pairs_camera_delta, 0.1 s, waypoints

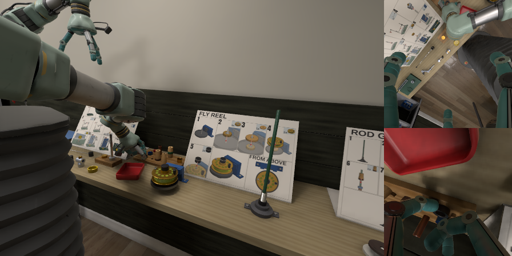R -251 144 849, 37 77 51, -68 -14 71, 35, tips 0 -25 136, -18 -11 96, -26 15 147. L -421 -273 672, -5 97 24, 76 19 -62, 142, tips 0 82 147, 71 -41 147, -71 -41 147. Base. Camera 378, 5 -97 -24

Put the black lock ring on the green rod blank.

R: position x=+0 y=+0 z=-1 rotation rx=+0.2 ry=-0.1 rz=+0.2 grip=-5 thumb thumb_x=+0 thumb_y=+3 thumb_z=+0 index index_x=+0 index_y=+0 index_z=+0 middle middle_x=+4 middle_y=-2 middle_z=+1 | L: position x=+1 y=+0 z=+0 rotation rx=+0.1 ry=+0.0 rz=+0.0 | base forward=+0 left=+0 turn_left=+0.0
